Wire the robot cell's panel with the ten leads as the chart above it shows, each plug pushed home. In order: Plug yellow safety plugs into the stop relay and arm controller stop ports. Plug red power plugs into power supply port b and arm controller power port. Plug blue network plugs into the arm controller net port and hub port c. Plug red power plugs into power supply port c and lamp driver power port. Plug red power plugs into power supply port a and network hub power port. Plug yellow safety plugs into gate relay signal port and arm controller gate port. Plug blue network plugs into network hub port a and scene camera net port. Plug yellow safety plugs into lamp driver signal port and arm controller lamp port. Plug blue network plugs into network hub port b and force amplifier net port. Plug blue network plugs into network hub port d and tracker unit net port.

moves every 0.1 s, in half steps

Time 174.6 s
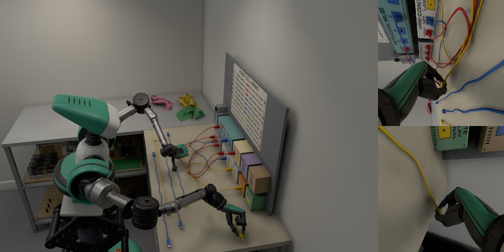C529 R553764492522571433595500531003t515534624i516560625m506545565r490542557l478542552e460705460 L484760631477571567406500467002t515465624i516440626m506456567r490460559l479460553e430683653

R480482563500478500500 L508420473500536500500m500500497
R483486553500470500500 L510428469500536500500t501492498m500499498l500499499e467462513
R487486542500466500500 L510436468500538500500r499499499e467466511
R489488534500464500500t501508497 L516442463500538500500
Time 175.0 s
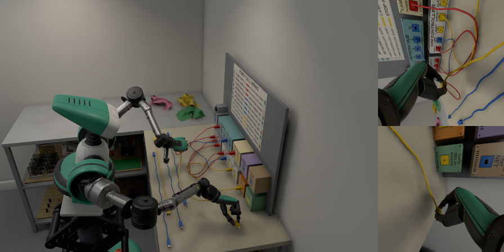C529 R550761504535570438587500549003t515534624i516560625m506545565r490542557l478542552e458704459 L486746625495571570400500493003t515466624i516440626m506455564r490459558l478459552e423675656

R492490531500462500500t501507498i501494499m500500499 L519446460500538500500t501491497i501509497r499498499
R495496528500464500500e483490480 L525452455500538500500i501508497
R496498526500464500500t500508498i501492498e488492486 L528460452501538498500t501490497i501510497r500499499
R499498525500464500500t500509497i501490496r500501499 L533468449501540498500t502489497i502511497m500500499
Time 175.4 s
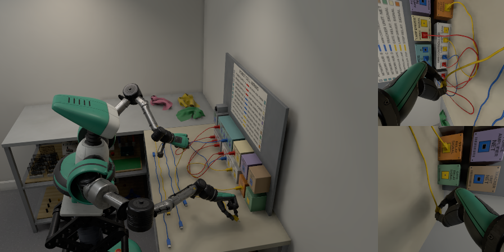C529 R549759510550570449571500570003t516535624i516560626m506545564r490542557l478542552e455703455 L492735616515571569402500521003t515465624i516440626m506455564r490457557l478459552e419672657

R499500523502464501500t500507498i501491497m500500499l500500499 L535478448500540500500t502487496i502513496
R499500523502466501500t501509497i502490497 L540484447500540500500t502486496i502515495l500499499
R499500523500466500500t501511497i502489497 L544492447498540499500t502484495i502516494e509502492
R501500523500464500500t501509497i501491497 L545502449498540499500i503517494r500499499
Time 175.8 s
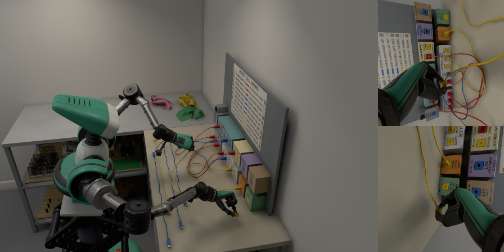C529 R550759516561570463552501586003t515535624i516560626m506545563r490543556l478542551e453703452 L501732605534571562412500548002t515465624i516441626m507455563r490457557l478458551e421672656

R501502523502464501500t501508498i501492498 L546510454498540499500t502483494
R501502523502464501500t501509497i501491497 L549516457498540499500i503516494
R501502523500464500500t501511496i502489496e504476508 L552522460501540498500
R503500524500464500500t501512496i502487496e508474513 L552528462501540498500
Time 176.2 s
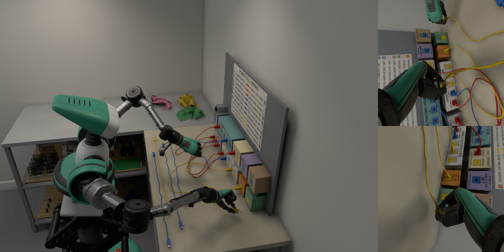C529 R550760522568571480527501596002t515535624i516560625m506545563r490543556l478542551e453700452 L512735595550570551429499570002t515465624i516441626m507455563r490457556l478458551e424675654

R506500521500466500500t501514495i502486495e507488511 L552532468498540499500
R506502521500466500500e506512506 L553536473498540499500
R505502523501466498500e507532504 L553542477498540499500
R505504523500468500500t502514495i503486495 L554546481500540500500
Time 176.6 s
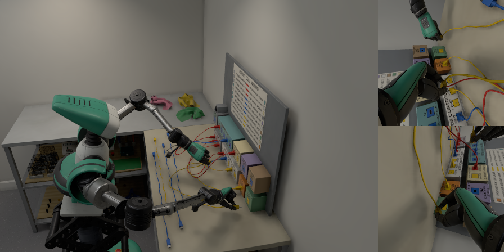C529 R551760527571570497504501600002t515535624i516559625m506545563r490543556l478542551e455701454 L523742588562571534452500588002t515465624i516441626m507455563r490457556l478458551e429680652

R506502521500470500500 L553546485500538500500
R505502518502476501500 L547540492498530499500
R505502516503482499500 L537534495498522499500e522504469
R506500514501486498500t502511497i501488496 L535528496500518500500e522520477
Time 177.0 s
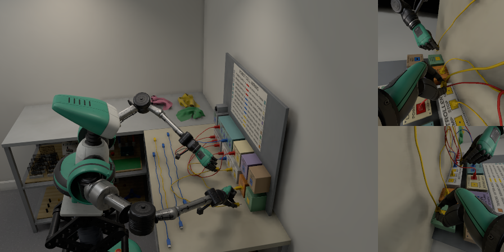C529 R553761531570571510486500599002t515535623i517560626m506545563r490543556l478542551e457709456 L533750585568571520472500596002t515465624i516441626m507455563r490457556l478458551e434681646

R508502515500490500500t501507498i500492497 L540532498500514500500t502489497i501512496m500500499e522558496
R511506518500494500500t501505499i499494498 L548540500498512499500t502493498i500508498e526592504
R513506519i500494498m500500501 L548546507t502491497i501509497e524592497
R512508514r500499501l501500501 L542544507500504500500t502488496i502511496
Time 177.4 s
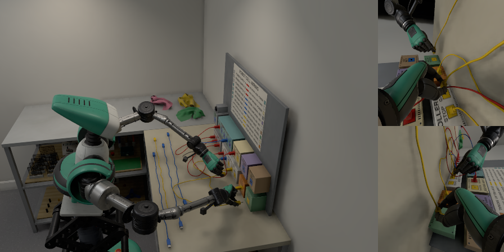C529 R555762535570570514481500598003t515534624i516560625m506545563r490543556l478542551e459711460 L543759584569571514480501598003t516466624i515440626m507455562r490457556l478458551e439697645

R510498509 L530526503t501487496i502513496
R503500505 L515516500t501488497i502511497
L505504497t501490497i501509497
L502500501501500498500t501492498i501508498m500500501
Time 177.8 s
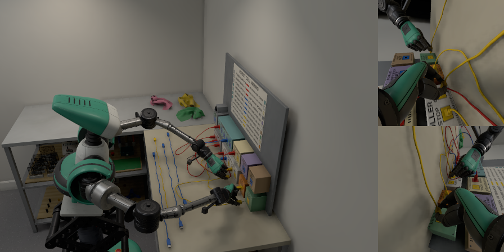C529 R556762536570570514481500598003t515534624i516560625m507544564r490542557l479542552e460711462 L547763584569571513481500598003t516465624i516440626m507455562r490457556l478458551e441704643

L500498500i501508497r500501501l501501501
hold
Lm500500501
hold
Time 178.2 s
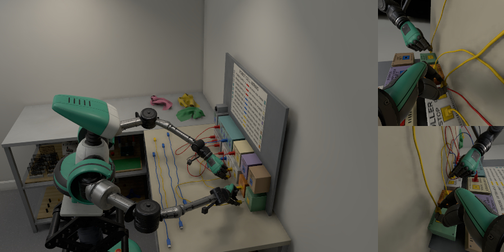C529 R556763536570570514481500598003t515534624i516560625m507544564r490542557l479542552e460711462 L547762584570571513481500598003t516466625i516440626m507455564r490458557l479459552e441703643

hold
L496498499
L487498496
L471496493
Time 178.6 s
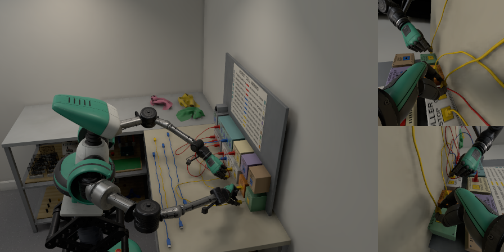C529 R556763536570570514481500598003t515534624i516560625m507544564r490542557l479542552e460711462 L545762584570571513481500598003t516466625i516440626m507455564r490458557l479459552e441702643

R500498500 L457496491
L445494489t500491497i501509497
L439498487t500490497i502510497e482442509
L443498488t500489496i502511496e481484526
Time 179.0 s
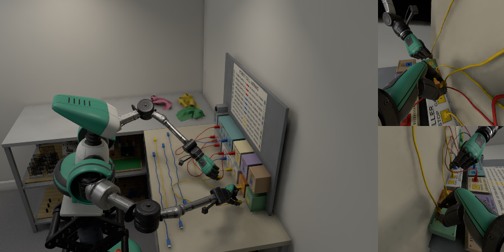C529 R556762536570570514481500598003t515534624i516560625m507544564r490542557l479542552e460711462 L534762582570570513481500598003t515465624i516440626m507455564r490458557l479459552e438691645

L456498493t501490497i502510497m500500499r500499499e482518536
L476498497t501491498i501509498l500499499
L490498499t501492498i501508498
Lm500500501l500500501
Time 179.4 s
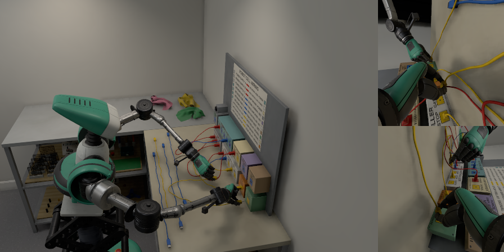C529 R556762537570570514481500598003t515534624i516560625m507544564r490542557l479542552e460711462 L530761581570571513481500598003t515465625i516440626m507455563r490457556l478458551e435693651

Lr500500501
hold
hold
L498498499
L496494499
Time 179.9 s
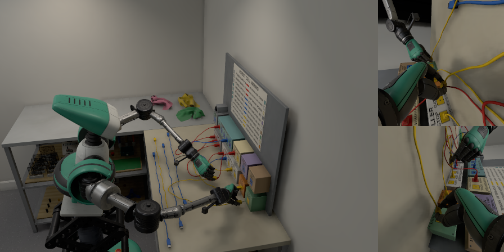C529 R556763536570570514481500598003t515534624i516560625m507544564r490542557l479542552e460711462 L529761581569571513481500598003t515466625i516440626m507455564r490457557l478458552e435693651

L488482498
L482468497
L475454494
L471446491
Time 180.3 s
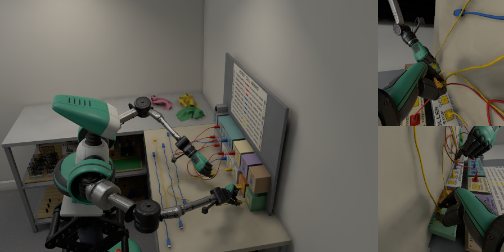C529 R556762536570570514481500598003t515534624i516560625m507544564r490542557l479542552e460711462 L525754580570571513481500598003t515466625i516440626m507455564r490457557l478458552e433690653

L473440492
L476440490
L482446492
L487458494
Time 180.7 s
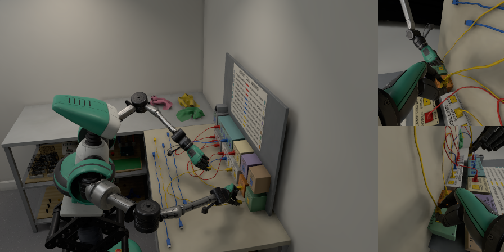C529 R556762536570570514481500598003t515534624i516560625m507544564r490542557l479542552e460711462 L521743579570571513481500598003t515466625i516440626m507455564r490457557l478458552e429684655

L491476495
L497486497
hold
L500498500
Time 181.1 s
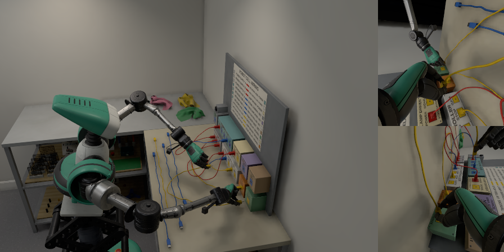C529 R556763536570570514481500598003t515534624i516560625m507544564r490542557l479542552e460711462 L520740578569571513481500598003t515466625i516440626m507455564r490457557l478458552e428682655

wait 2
L501502498
L502508492e504496493
L505520478
L511532466
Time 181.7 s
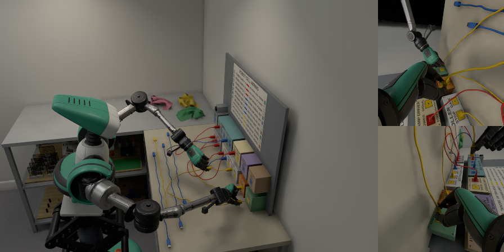C529 R556762536570570514481500598003t515534624i516560625m507544564r490542557l479542552e460711462 L521743575569571513481500598003t515466625i516440626m507455564r490457557l478458552e430682653

L518548457
L528554456
L541554469t501491497i501509497
L555548484t502489497i502511497r500500499l500500499
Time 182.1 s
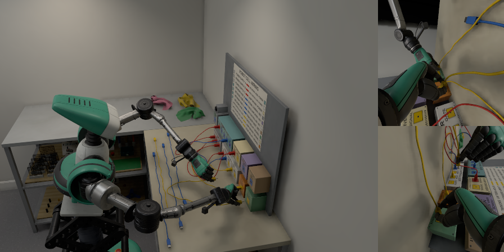C529 R556763536570570514481500598003t515534624i516560625m507544564r490542557l479542552e460711462 L528754568569571514481500598003t515466624i516440626m507455564r490457557l478458552e438690645

L567542500t502488496i502512496m500500499
L572534510t502486495i502513495
L572522516t502485495i502515495e522536465
L566514523t502483494i502516494
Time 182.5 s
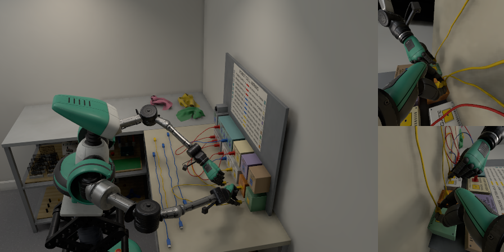C529 R556762536570570514481500598003t515534624i516560625m507544564r490542557l479542552e460711462 L543761569569571514481500598002t515465624i516440626m507455563r490457557l478459551e443695636

L550510535
L530506543
L512504550
L500502552t502486495i503514495r499500499
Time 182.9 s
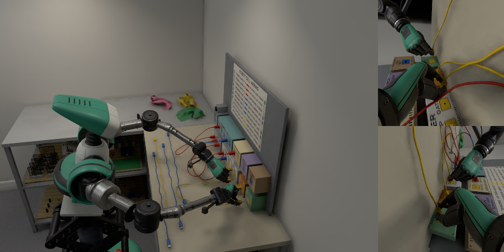C529 R556762536570570514481500598003t515534624i516560625m507544564r490542557l479542552e460711462 L548762578570571513481500598002t515465624i516440626m507455563r490457556l478459551e444705638

L495502549t501491498i502510497m500500499
L494502538t500493498i501509497m499500500
L495500522m500500501r500500501
L496500511l501500501
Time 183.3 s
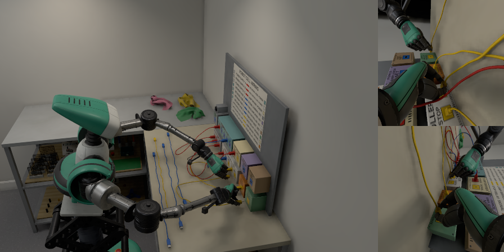C529 R556763536570570514481500598003t515534624i516560625m507544564r490542557l479542552e460711462 L547762585570571513481500598003t514466625i516441626m507455564r490457557l478458551e441707644

hold
L500500500
hold
hold
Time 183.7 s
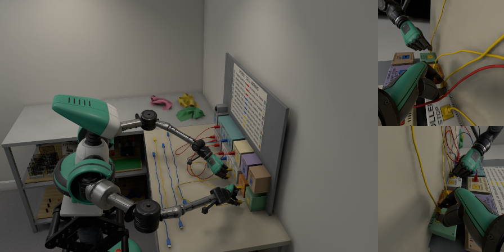C529 R556763536570570514481500598003t515534624i516560625m507544564r490542557l479542552e460711462 L548763585570571513481500598003t514466625i516441626m507455564r490457557l478458552e441707644

R512498502497496501500 L507498504501498503500
R522498503495494503500 L517498507501496503500
R522498505497496503500 L519500506501496503500
R517498505 L515500505
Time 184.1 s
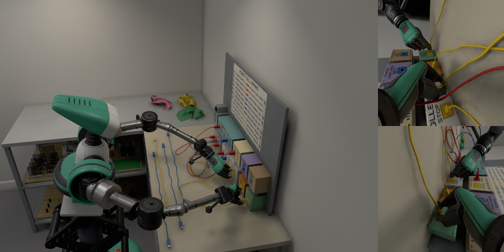C529 R560762537568572514478501598003t515534624i516560625m507544564r490542557l479542552e463712466 L551763586568572515479499598003t514466625i516441626m507455564r490457557l478458552e442708642

R513498504 L512498502
R510500501 L510498501
Rt500507498m500500501
R503498499
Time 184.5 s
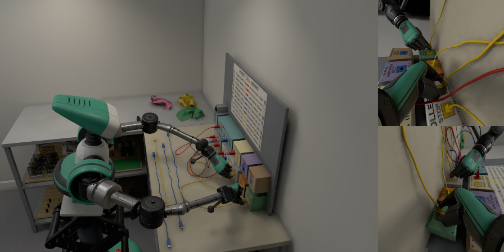C529 R562762538568572514478501598003t515534624i516560625m507544564r490542557l479542552e464713468 L552763586568572515479499598003t514466625i516441626m507455564r490457557l478458552e443709640

L502498501
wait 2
L500500500
hold
R502500501t501511497i502489497 L501500503t501487496i502513496m500500501
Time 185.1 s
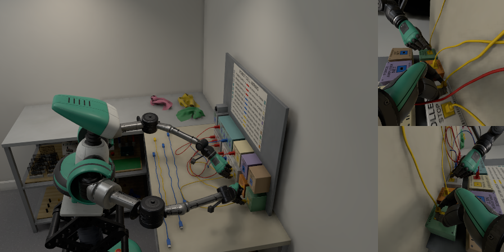C529 R562762537568572514478501598003t515534624i516560625m507544564r490542557l479542552e464713468 L552762586568571515479499598003t515466625i516441626m507455564r490457557l478458552e443709640

R504502499t501515495i503485495 L503500503t502482494i503517494
R506502500t501517494i503482494m500500499r500501499 L505500504i503518494m500500499r500500499l500500499
R508502500500502500500t502521492i503479491l500500499 L508500502500502500500t502480493i503519492
R508500502t502524490i503476489 L508502502t503477491i504523490
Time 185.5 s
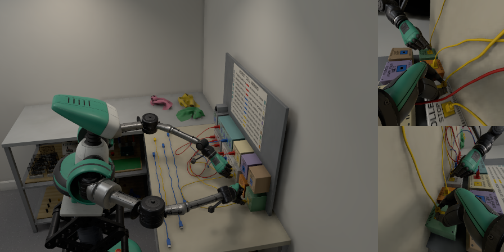C529 R562762537568572514479501598002t515535624i517559626m507544564r490543557l478542552e464713469 L553762587568572515480499598002t515466624i516441626m507455563r490457557l478458551e443710639

Rt503527488i504473487m500501499 Lt503473489i505526488
Rt504530486i505471485 L505502504t504470487i506529486
R506502500t504533483i505468482 Lt504467484i506532483
Lt505464482i507534481
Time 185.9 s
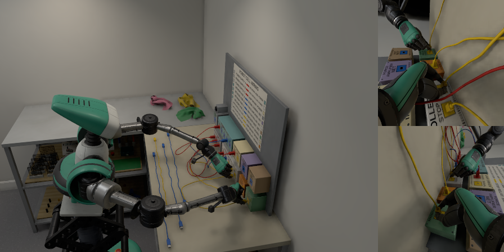C529 R563762538568572514479501598001t515536624i516559625m507545563r490543556l478542551e464713470 L553762587568572515480499598002t515465624i516442625m507455563r490457556l478459551e443711639

hold
R506502500t505532484i506467482 L509500505
R512504502500502500500 L515500507500502500500i507535481
R518504502 L518504508
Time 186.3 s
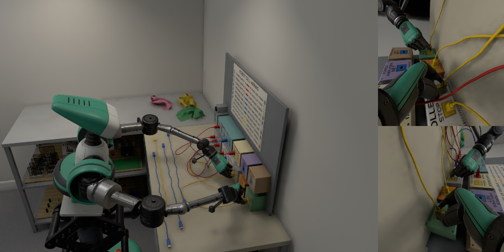C529 R564763538568572513480501598001t515536623i516559625m507545563r490543556l478542551e465714471 L554762587568572514481499598001t515465624i516442625m507455563r490457556l478459551e444712637

R525504501 L522504509
R527504500 L524506512
R528506496 L525506514
R524506497 L525506514
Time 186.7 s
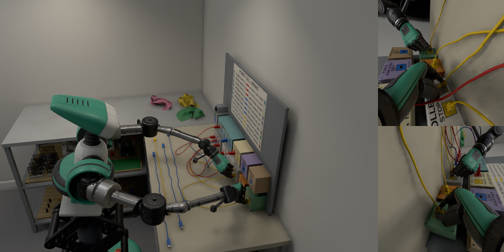C529 R565762538568572514479501598001t516536623i516559625m507545563r490543556l478542551e466714474 L555762587569572513482499598001t516464624i516441626m507455563r490457556l478459551e444714635

R521502498 L520506510500498500500
L518506508
R521506500 L519508506
hold
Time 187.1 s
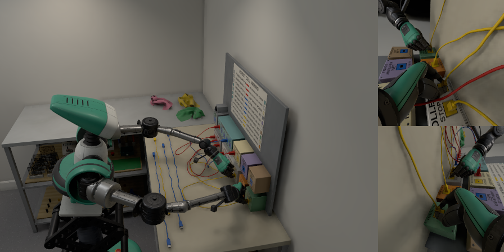C529 R565762538568572513479501598001t518536623i516559625m507545563r490543556l478542551e466714474 L556762587569571513482499598001t517464624i517442626m507455563r490457556l478459551e445714635

R520508498 L518510510
hold
hold
R521506498 L520508510
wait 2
R511504499e499490496 L509506505e499490502
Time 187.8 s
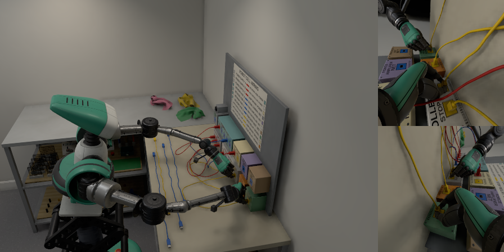C529 R565762538568572514479501598001t518536623i516559625m507545563r490543556l478542551e466714474 L556762587569571513482499598001t517464624i517441626m507455563r490457556l478459551e445714635

R500502500 L499504502e496482513
R494500500 L496502499
R490500499 L492500498
L492500498
